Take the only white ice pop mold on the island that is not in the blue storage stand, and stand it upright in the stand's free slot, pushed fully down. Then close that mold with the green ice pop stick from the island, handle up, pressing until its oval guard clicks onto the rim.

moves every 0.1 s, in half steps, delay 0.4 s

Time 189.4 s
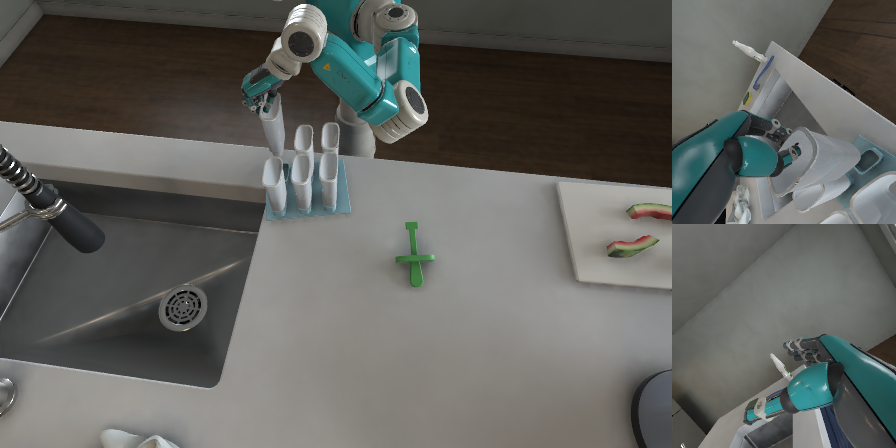C559 R434596429440487421422486561063t510492581i514569582m503570583r492570580l481569568e449583486 L467627382498600491600501497000t511473581i516464582m504464582r494473539l486473536e525626381

L501522504
L501512504
hold
hold
hold
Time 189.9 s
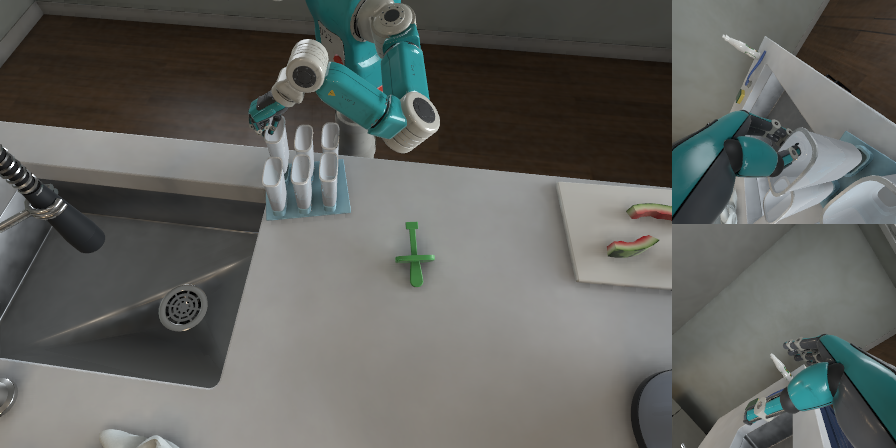C559 R434596429440487421422486561063t510492581i514569582m503570583r492570580l481569568e449583486 L467640382498600491600501497000t511473581i516465583m504463582r494473539l486473536e530632381

L501498504498498502500
L501498504497492504500
L501498504497490506500
L501498504497492506500
L501500504
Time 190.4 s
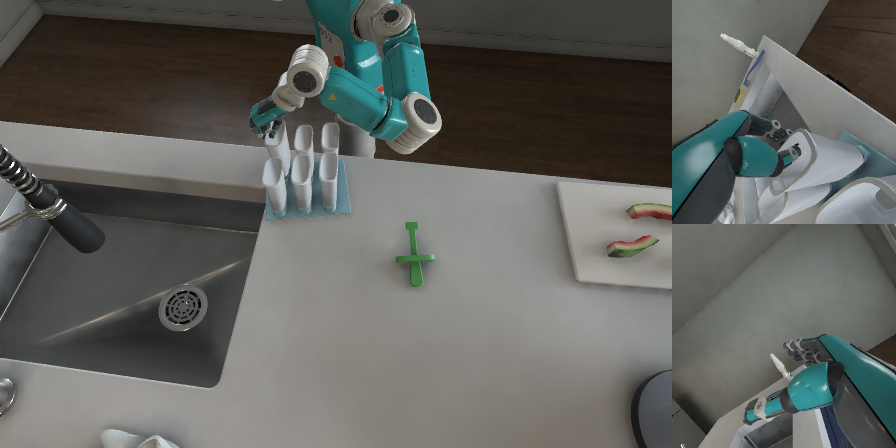C559 R434596429440487421422486561063t510492581i514569582m503570583r492570580l481569568e449583486 L467642383498600491600501497000t511473581i516465583m504463582r494473539l486473536e531633381

L503502504498498500500
L502504502
L500508502
L501510504t502495498m500503499
L501508504
